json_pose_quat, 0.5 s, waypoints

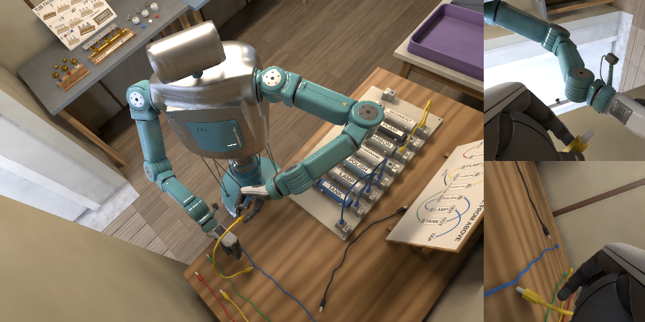R 545 65 84, 54 8 -84, 35 88 31, 18, tips 15 24 124, 16 70 125, 6 44 74. L 464 139 309, 72 -45 -53, 53 85 -1, 3, tips 16 -34 124, 16 -59 126, 7 -45 63. Base. Camera 703 328 1147, -45 -21 -87, -8 98 -20
{"right": {"position": [0.545, 0.065, 0.084], "rotation": [0.263, 0.219, 0.934, 0.106], "gripper": 0.018, "thumb": [0.015, 0.024, 0.124], "index": [0.016, 0.070, 0.125], "middle": [0.006, 0.044, 0.074]}, "left": {"position": [0.464, 0.139, 0.309], "rotation": [0.465, 0.240, 0.841, -0.136], "gripper": 0.003, "thumb": [0.016, -0.034, 0.124], "index": [0.016, -0.059, 0.126], "middle": [0.007, -0.045, 0.063]}, "base": [0.000, 0.000, 0.000]}

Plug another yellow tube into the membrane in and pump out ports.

{"right": {"position": [0.575, 0.106, 0.050], "rotation": [0.238, 0.281, 0.922, 0.117], "gripper": 0.019, "thumb": [0.015, 0.023, 0.124], "index": [0.015, 0.070, 0.125]}, "left": {"position": [0.464, 0.139, 0.310], "gripper": 0.000, "thumb": [0.018, -0.052, 0.118], "index": [0.019, -0.043, 0.119], "middle": [0.007, -0.045, 0.062]}}
